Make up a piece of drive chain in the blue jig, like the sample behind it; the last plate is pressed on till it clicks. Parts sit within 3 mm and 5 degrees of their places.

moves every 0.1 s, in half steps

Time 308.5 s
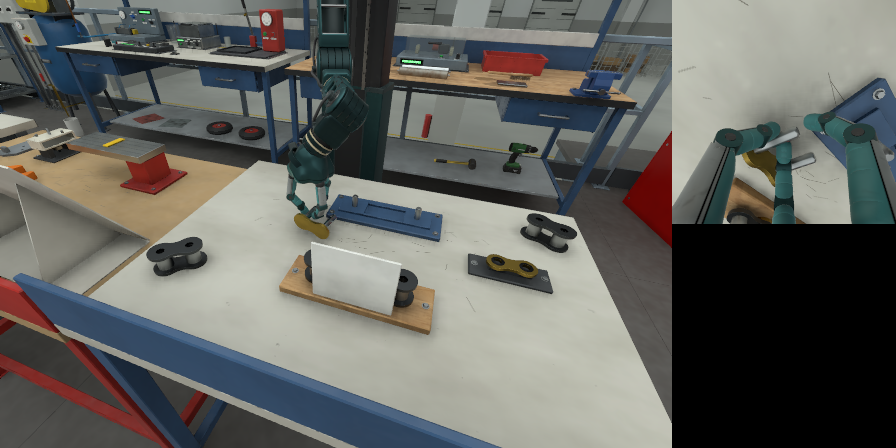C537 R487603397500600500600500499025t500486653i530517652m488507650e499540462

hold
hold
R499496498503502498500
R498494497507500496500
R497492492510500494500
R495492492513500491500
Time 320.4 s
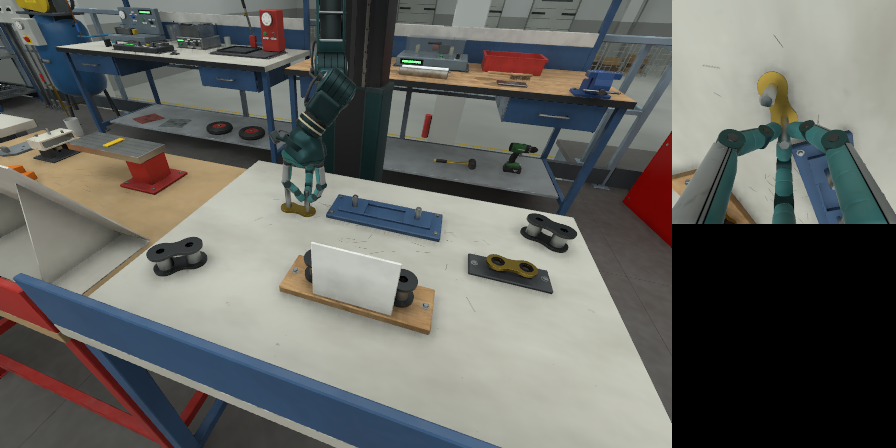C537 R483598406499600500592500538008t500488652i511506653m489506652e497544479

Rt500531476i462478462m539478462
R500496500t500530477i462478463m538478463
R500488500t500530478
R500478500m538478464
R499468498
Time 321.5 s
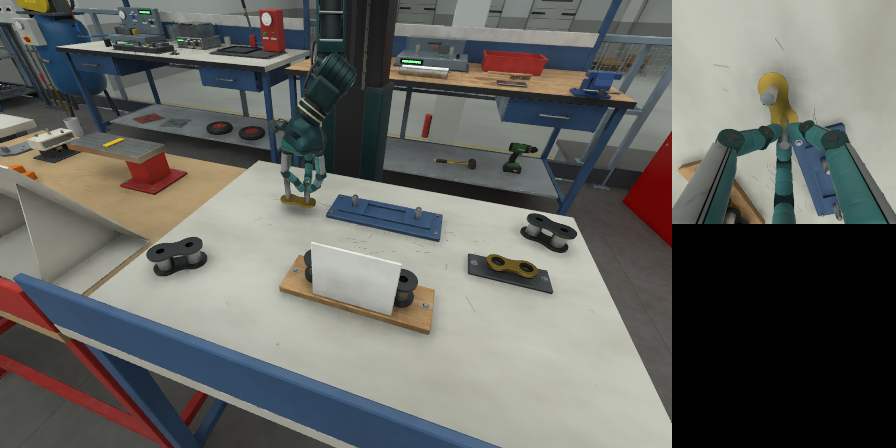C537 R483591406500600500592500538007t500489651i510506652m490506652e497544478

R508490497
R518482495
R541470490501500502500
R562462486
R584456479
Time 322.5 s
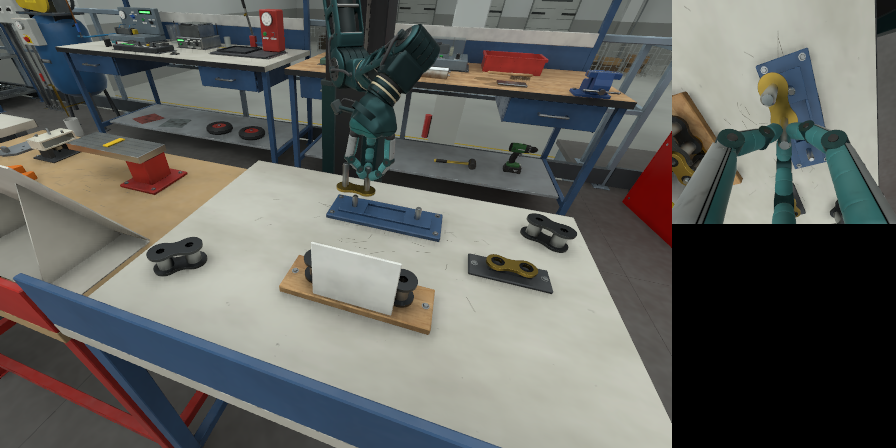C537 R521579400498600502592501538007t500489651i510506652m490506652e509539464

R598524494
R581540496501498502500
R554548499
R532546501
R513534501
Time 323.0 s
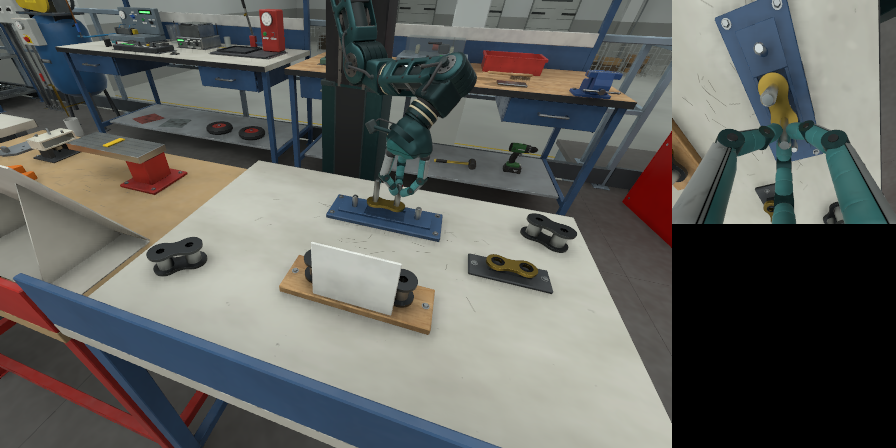C537 R537590399497600503592502539007t500489651i510506652m490506652e518536460

R503522501
R498510501499498498500
R498502501
Ri462479463m538479464
Ri462479463m538479464
Ri462479463m538479464
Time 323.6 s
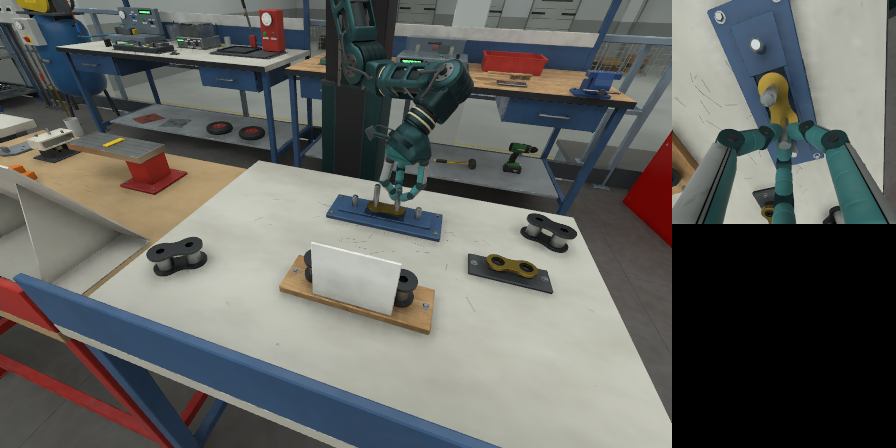C537 R537592399498600502592501540007t500489651i510506652m490506652e518536460

Ri462479463m538479464
R500500500i462480463m538479464
R500502500i462480463m538479464
R500504500i462480463m538479464
Ri462480463m538479464
R500502500i462480463m538479464
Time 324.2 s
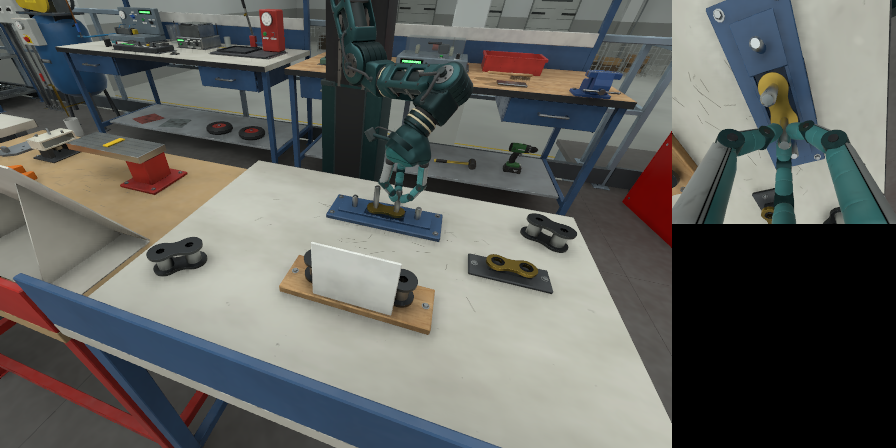C537 R537593399498600502592501540007t500489651i510506652m490506652e518536460

R500502500i462480463m538479464
R498504501i461480463m538479464
R498502501i461480463m538479464
R498504501i461480463m538480464
R500504500i461480463m538480464
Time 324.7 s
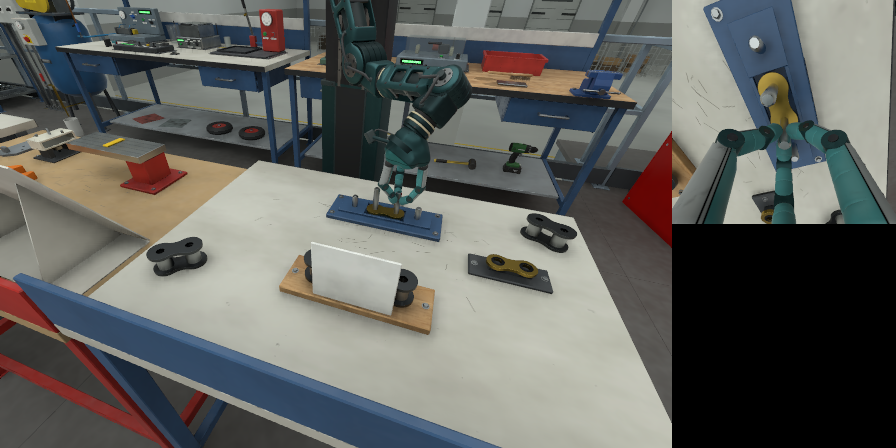C537 R537594399498600502592501540007t500489651i510506652m490506652e518536460

R500504500i461480463m538480465
R500504500i461480463m538480465
R500504500i461480463m538480465
Ri461480463m538480465
Ri461480463m538480465
Ri461480463m538480465
Ri461480463m538480465
R500502500t500516491i477489485m522488486
R500500500t500499500i499500500m501500500
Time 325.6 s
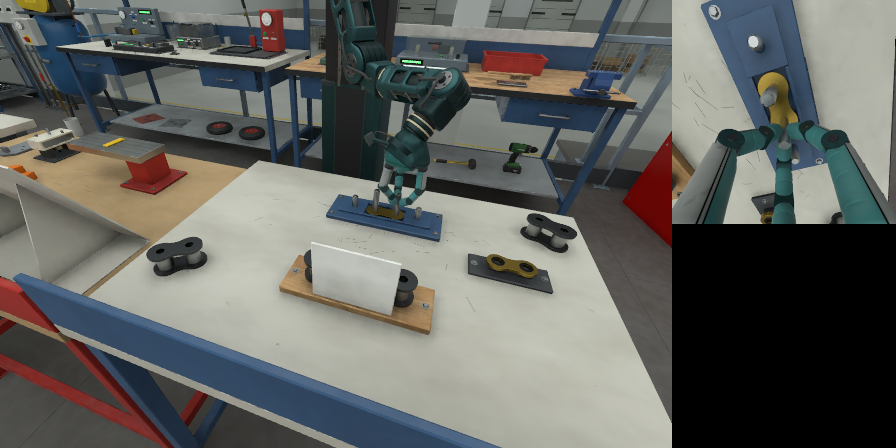C537 R537595399498600502592501540007t500489651i510506652m490506652e518536460

Ri501500500m499500500
R500498500t500499500i501501500m499501500
R500492500t500499499i501501499m499501499
R500484500t500498499i501501499m498501499
R497468499t500491500i508504500m493504500
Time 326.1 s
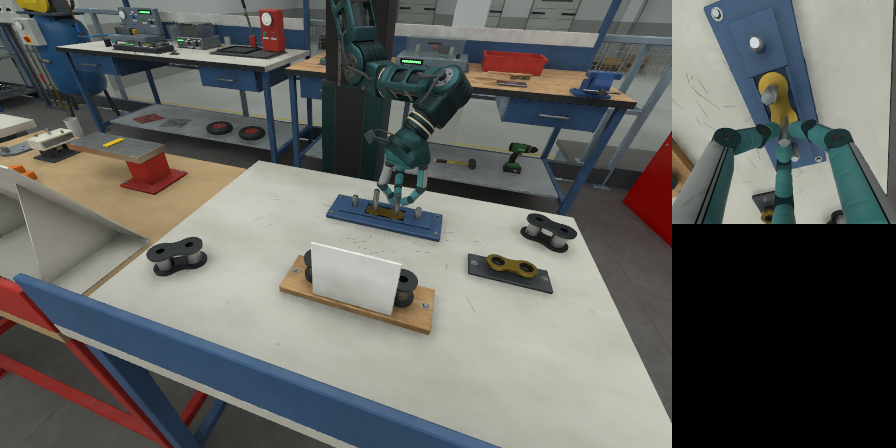C537 R537593399497600502592501540013t500485651i513508652m487508652e518536460

R494452499500502500500t500486501i512507500m488507501
R477446491t500482501i516509500m485509501
R452448481503502501500t500482500i516509500m484509500
R427456471506504501500t500484500i515509500m485509500
R409462465504504500500
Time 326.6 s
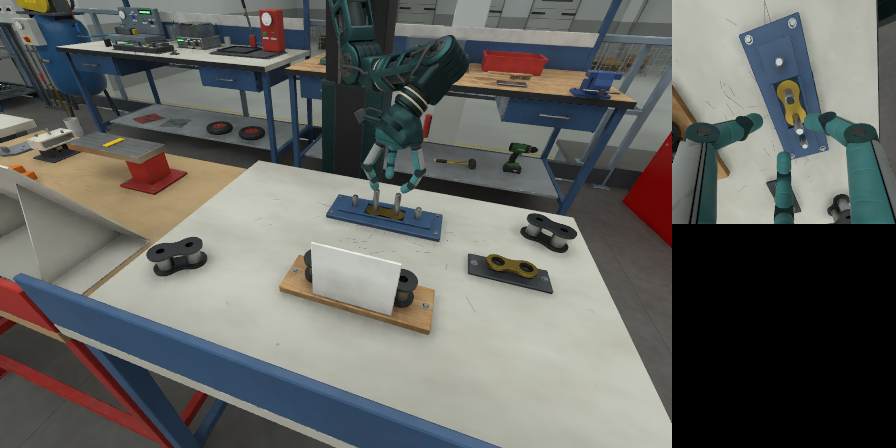C537 R528581395497600504592501538059t500461652i533519652m468519653e515535457

R400470462504504500500
R396474460t500498500
R398476459500502500500
R398478459
R398480459
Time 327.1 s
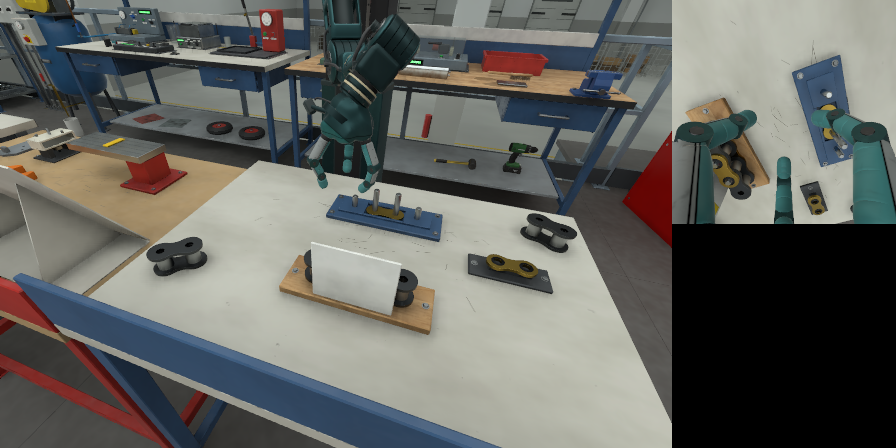C537 R502574385499600506593499536071t500456652i538522652m462522653e506534451

R397480457
R396478460498502501500
R397478461
R395478462500502500500
R395478462
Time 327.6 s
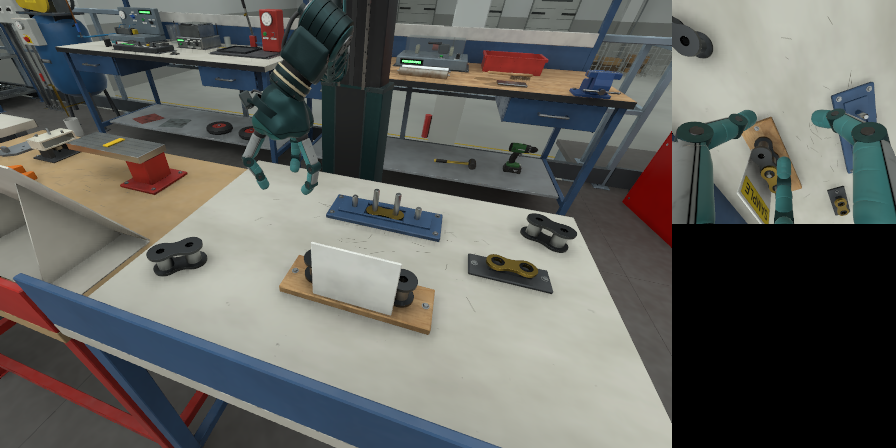C537 R475569375499600506594499535072t500456652i538522652m462522653e495528441

R396478464
R396478464497500499500
R395476465
R394476468
R395474470497500499500
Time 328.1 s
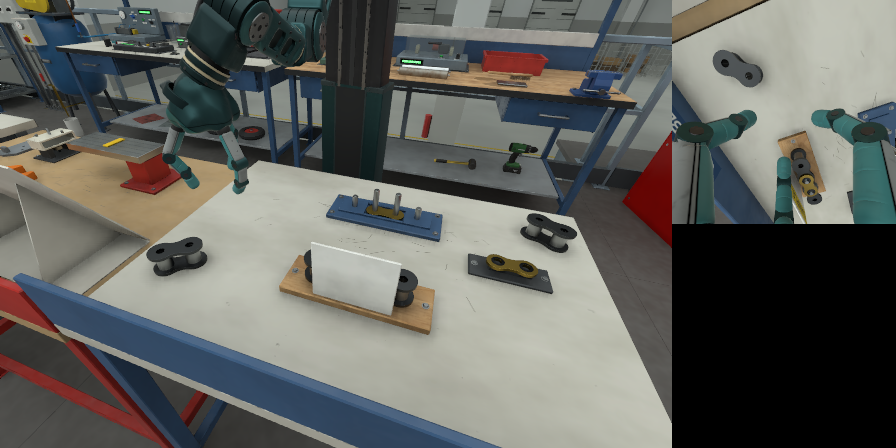C537 R448563366500600506594498535072t500456652i538522652m462522653e481518431

R395474470496500500500
R400474474496498500500
R411476479496498500500
R423478483496498500500
R438482488494498502500
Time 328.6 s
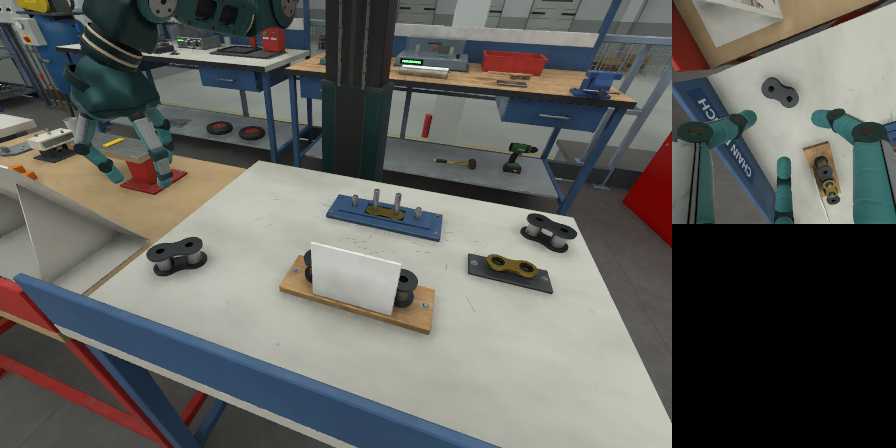C537 R424557359500600503593499536072t500456652i538522652m462522653e467502424

R454486491
R471490495
R486494497498500501500
R494498499
hold
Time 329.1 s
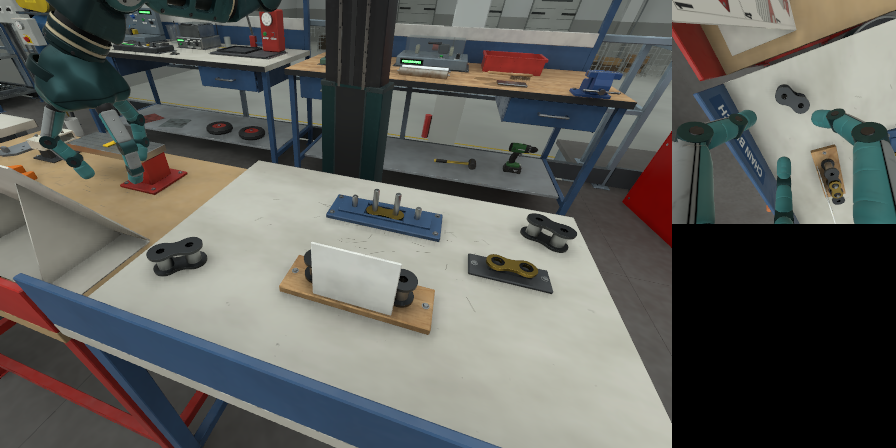C537 R417555358500600501593500537072t500456652i538522652m462522653e463497423

hold
hold
R500504500
R500512500e500514500
R500526500e500530500
R501540502e501544502
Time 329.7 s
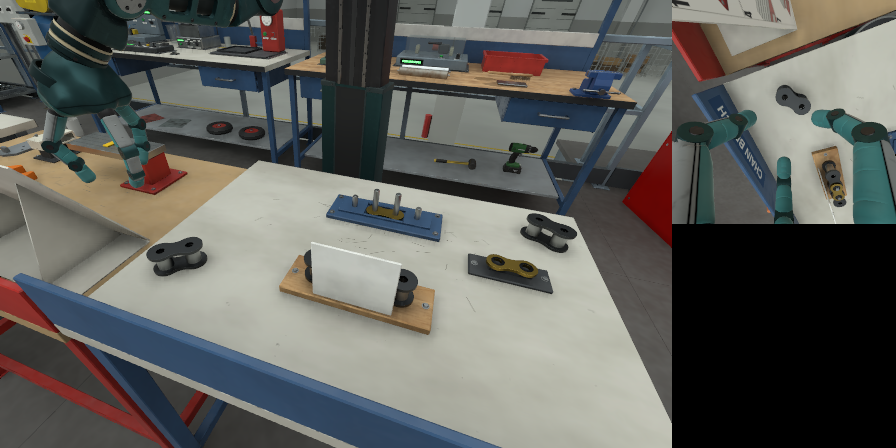C537 R417558358500600500593500537072t500456652i538522652m462522653e463500423

R500550500e500544500
R500554500e500544500
R500552500e500544500
R500546500e500544500
R500544500e500544500
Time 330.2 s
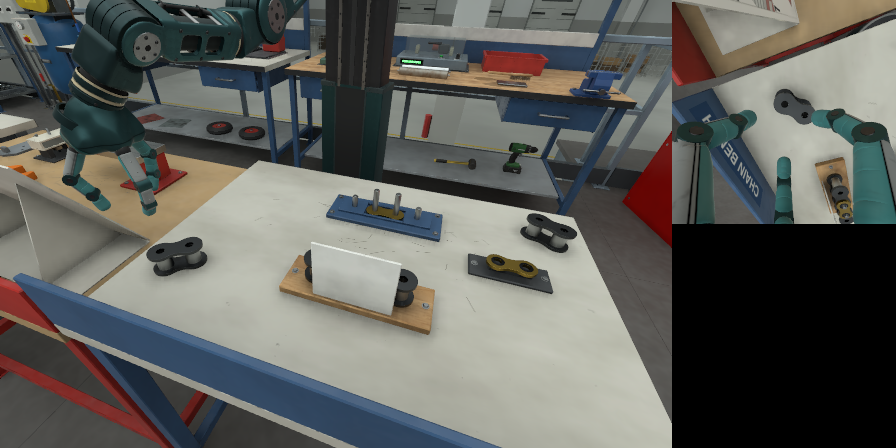C537 R417571358500600500593500537072t500456652i538522652m462522653e463511423

R500542500e500544500
R500542500e500544500
R500542500e500544500
R500542500e500544500
R500542500e500544500
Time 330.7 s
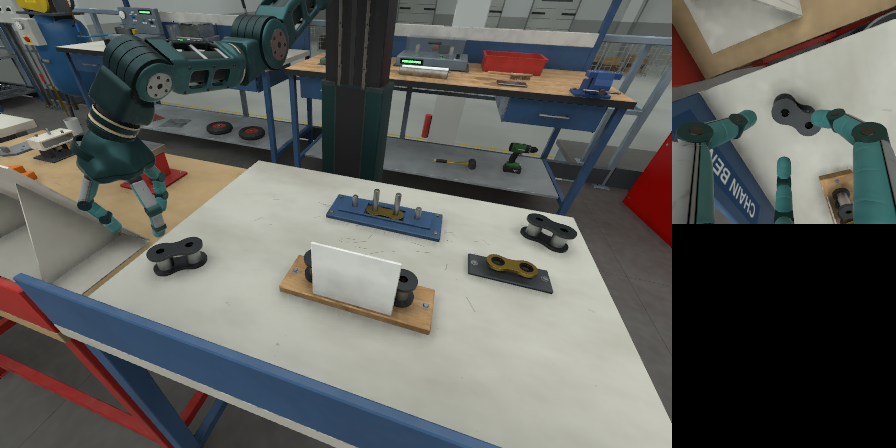C537 R417582358500600500593500537072t500456652i538522652m462522653e463523423

R500542500e500544500
R500540500e500544500
R500530500e500544500
R500516500e500528500
hold
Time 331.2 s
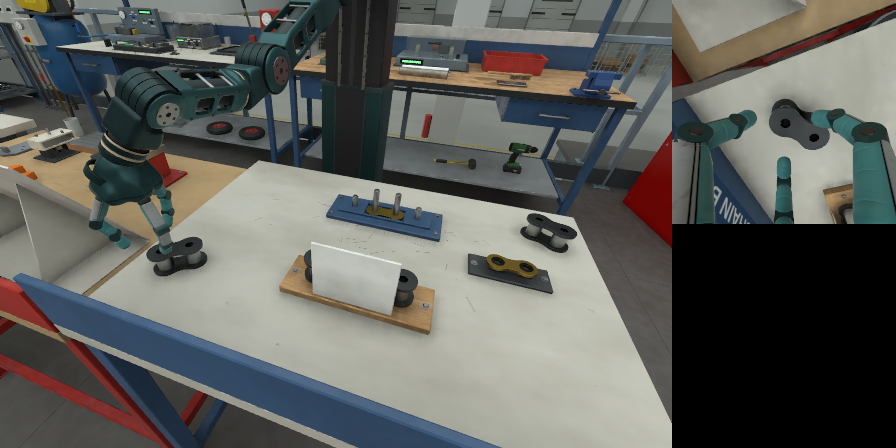C537 R417590358500600500593500537072t500456652i538522652m462522653e463533423

hold
hold
hold
R500504500m501500500
R502508499t500505500i496498500m504497500
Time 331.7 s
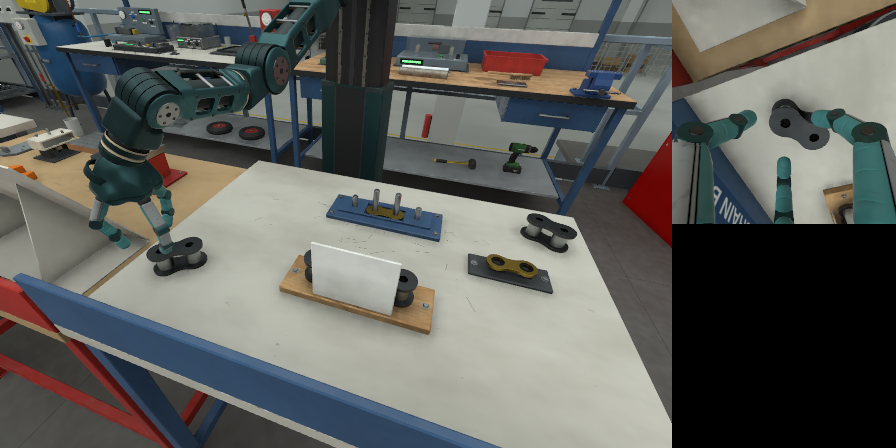C537 R417590358500600500593500537072t500456652i538522652m462522653e463533423

R503512501
R504522502t500505500i496498500m504497500
R504532502500498500500t500505500i496498500m505497500
R503534501t500505500i496498500
R502528499t500505500i496498500m505497500
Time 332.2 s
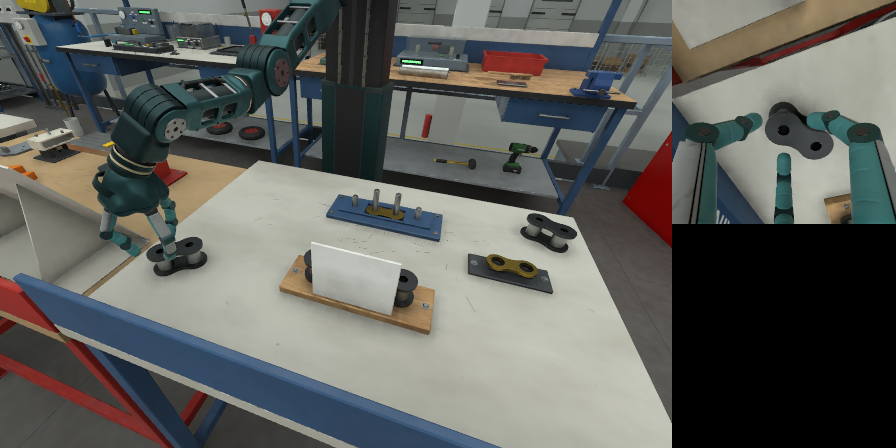C537 R417596358500600501593500537057t500464652i533519652m469518653e463534424

R500520500t500505500i496498500m505497500
R500514500t500505500i496498500
Rt500505500i496498500m505497500
Rt500500501i496498500m501500500
Rt500499500i496498500
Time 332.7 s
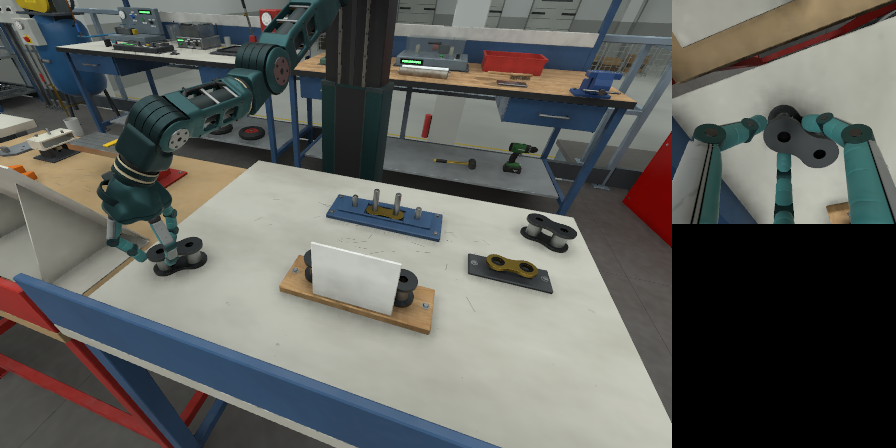C537 R417599358500600500593500537047t500468653i528516653m472516653e463533423

Rt500507498i493496498m509495497
Rt500521491i477487488m526485487
Rt500533484i464479476m539478475
Rt500535481i460477471m542476469
Rt500533482m541476470
R503488501
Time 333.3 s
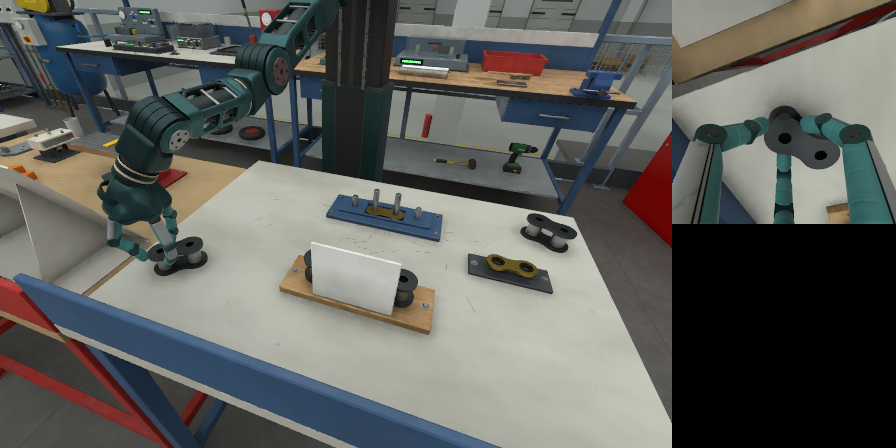C537 R417599358500600500593500537041t500473651i526515651m474515652e463533423

R502478499
R500466500t500531483
R499460498
R500466500
Rt500530484i459478471m542477469
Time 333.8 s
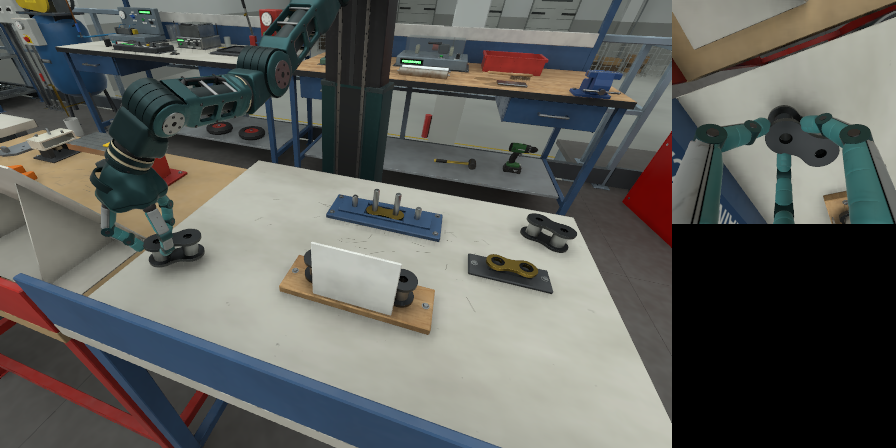C537 R417593358499600500593500537041t500474651i526515652m474515652e463535424

hold
Ri459478471m542477469
R501494502i459478471m543477469
R501486502499500498500i459478471m543477469e498492501
R501476502i459478471m543478469e497478499
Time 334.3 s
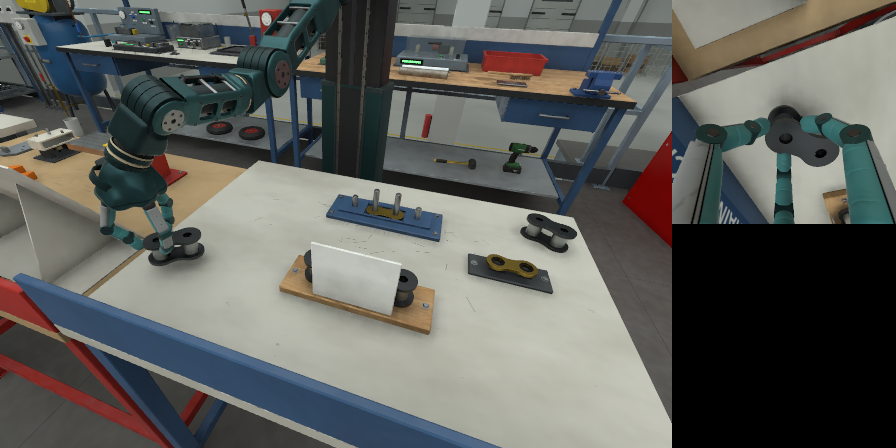C537 R418592358500600500593500537041t500474651i526515652m474515652e463534424

R499462503i459478471m543478469e497462499
R499450503i459478471m543478469e499452498
R501438502i459479471m543478469e499448498
R501438502t500530485i459479471m543478469e499448498
R501442502i459479471m543478469e499450498
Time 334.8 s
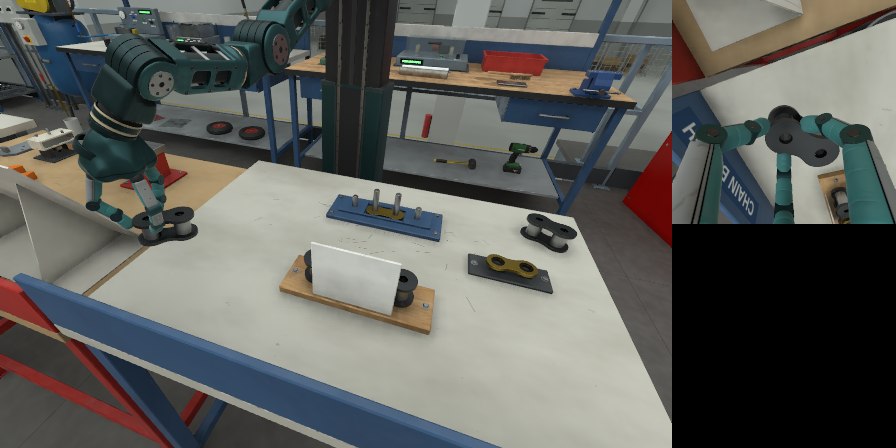C537 R417579358500600500593500537041t500474651i526515652m474515652e463524424

R501448502i459479471m543478469e499450498
R501450502i458479471m543479469e499450498
R501448502i458479471m544479469e499448498
R501448502i458479471m544479469e499450498
R501448502i458479471m544479469e499450498
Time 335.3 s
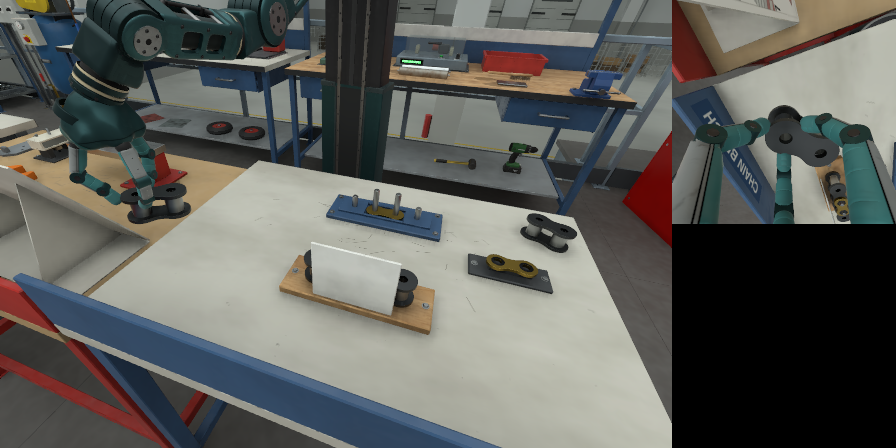C537 R417567358500600500593500537041t500474651i526515652m474515652e463511424

R501448502t500529485i458480471m544479469e499450498
R501452502i458480471m544479469e499450498
R501462502i458480471m544479469e499450498
R501476502i458480471m544479468e499466498
Ri458480470m544479468
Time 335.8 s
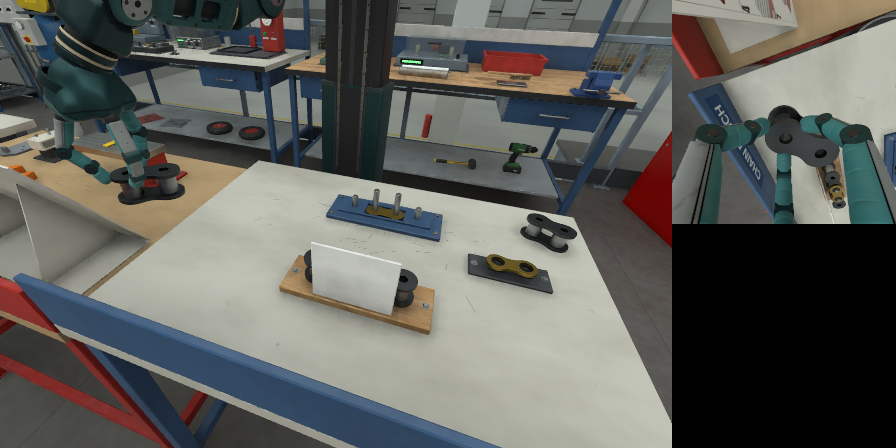C537 R418558358500600500593500538041t500474651i526515652m474515652e463500424

Ri458480470m544480468
R500494500i458480470m544480468
Ri458480470m544480468
Ri457480470m545480468
R502494506502502499500t500528486i457480470m545480468
R505498516502506499500i457480470m545480468
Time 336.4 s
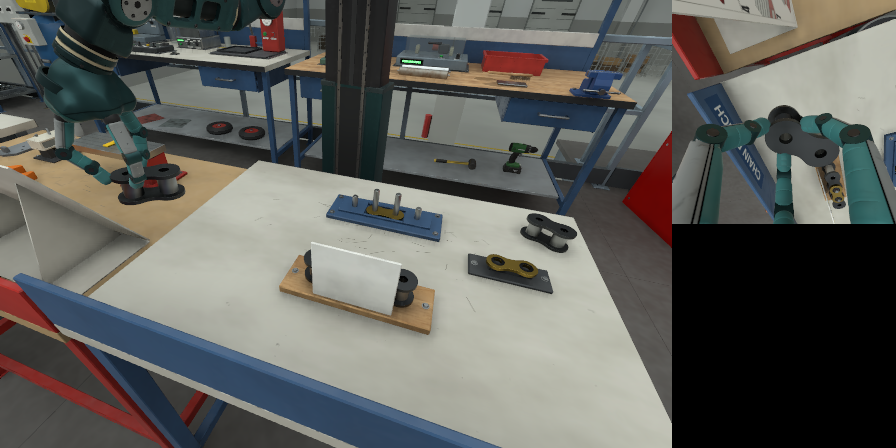C537 R417558358500600500593500537041t500474651i526515652m474515652e463500424

R513502532502510499500i457480470m545480468
R524510553502518499500i457480470m545480468
R531512575503524501500i457480469m545480467
R536516593503528501500i457480469m545480467
R535514606503530501500i457480469m545480467
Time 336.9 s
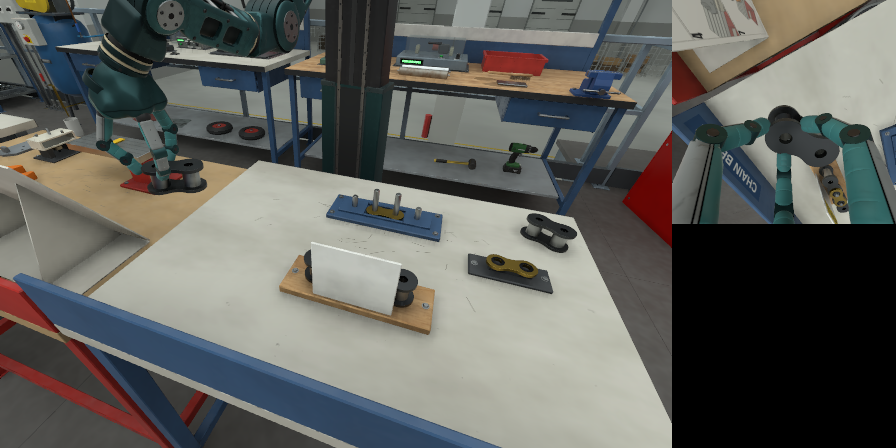C537 R423562373499600501598501521041t500474651i526515651m474515652e469517435

R529516612502532499500i457480469m545480467
R515516613500532500500i457480469m545480467
R501516613499532498500t500527487i457480469m545480467
R490514615501532497500i457480469m545480467
R483512615501530497500i457480469m545480467
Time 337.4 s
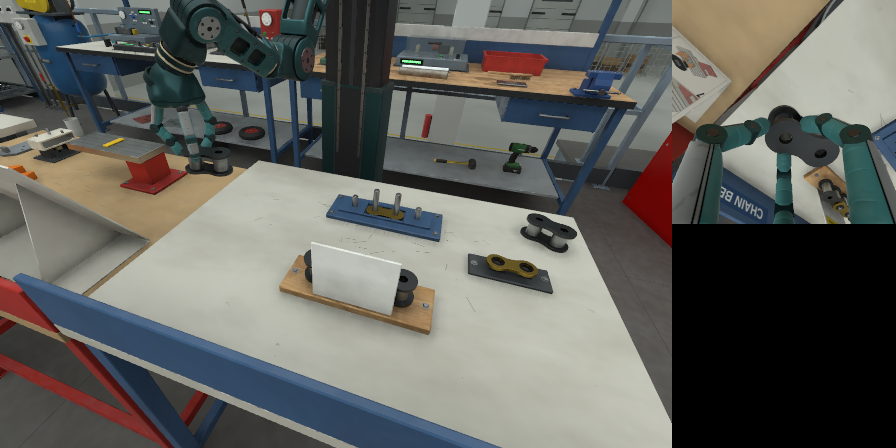C537 R426567402499600501600501493041t500473651i526515651m474515652e475533454

R481512614501530497500i457480469m545480467
R481512612502530499500i457480469m546480467
R481512612502530499500i456480469m546480467
R482512613500530500500i456480469m546481467
R485510610499530498500i457481469m546481467
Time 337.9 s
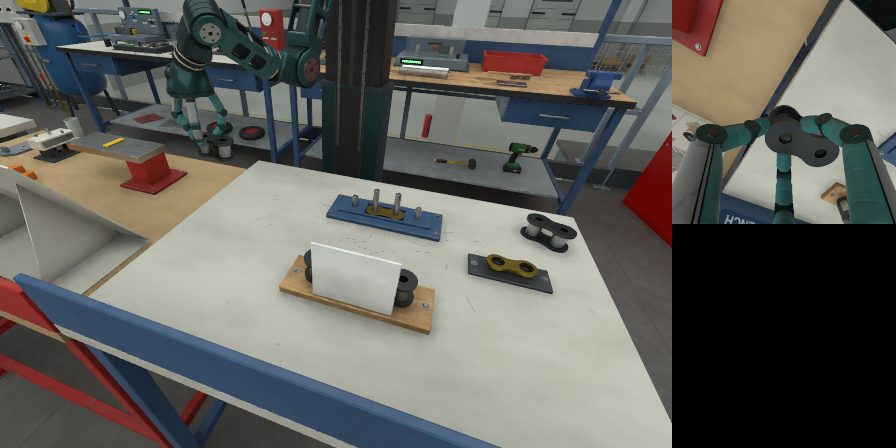C537 R421571431500600500594500467041t500473651i526515651m474515652e477541470

R487508598502526499500i457481470m546481467
R488506586502522499500i456481469m546481466
R489506569500518500500i456481469m546481466
R492504550500514500500t500526488i456481469m546481467
R497500533500510500500i456481469m546481467
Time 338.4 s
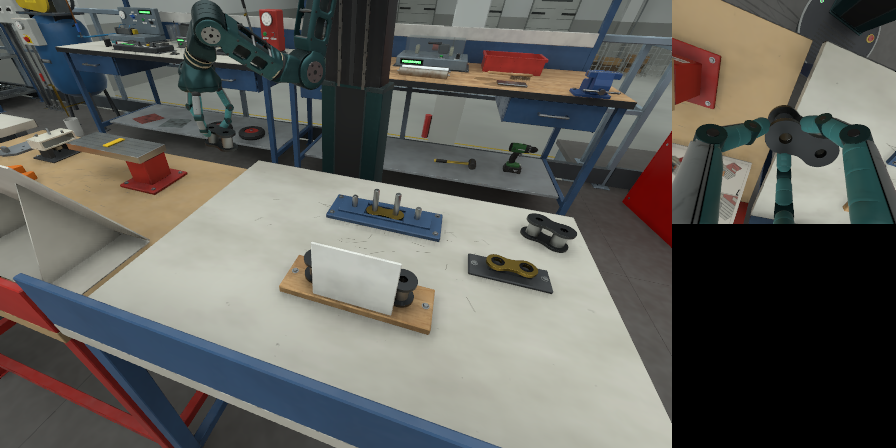C537 R418573451500600500586500450041t500473651i526515651m474515652e480543480

R500498519i456481469m546481466
R500496507500502500500i456481469m546481466
Ri456481469m546481467
Ri456481469m546481467
Ri456481469m546481466
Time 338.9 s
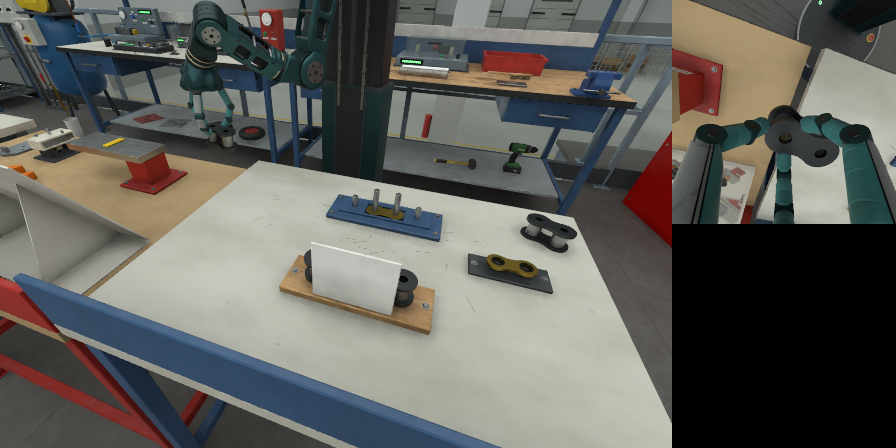C537 R418574453500600500585500447041t500473651i526515651m474515652e481544480

Ri456481469m546481466 B500500501
Rt500526488i456481469m546481466 B499500506
Ri456481469m546481466 B498500515
Ri456481469m546482466 B497500525
R503496501i456481469m546482466 B497500533
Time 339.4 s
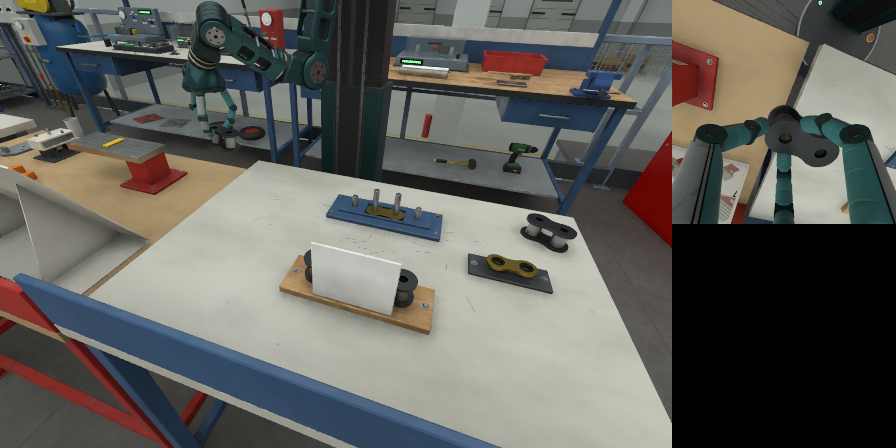C537 R421574450500600500587500452041t500473651i526515651m474515652e482544480

Rt500525488i456481469m546482466 B496500541
Ri456481469m546482467 B495500548
R502496499i456481469m546482467 B494500555
Rt500525489i456481469m546482467 B493500561
Ri456482469m546482466 B492500568
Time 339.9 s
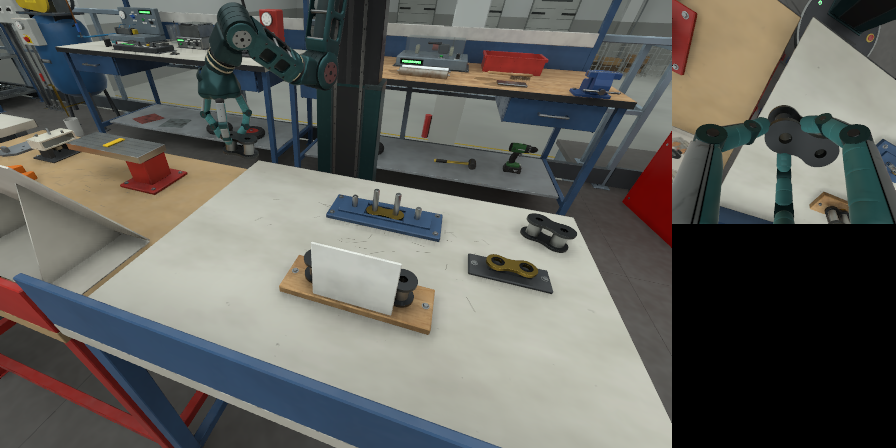C537 R435574438500600500595500469041t500473651i526515651m474515652e489544479

Ri456482469m546482466 B492499573
Ri456482469m546482466 B492499578
R502496499i456482469m546482467 B491499581
Ri456482469m546482467 B491499584
Ri456482469m546482467 B490499586
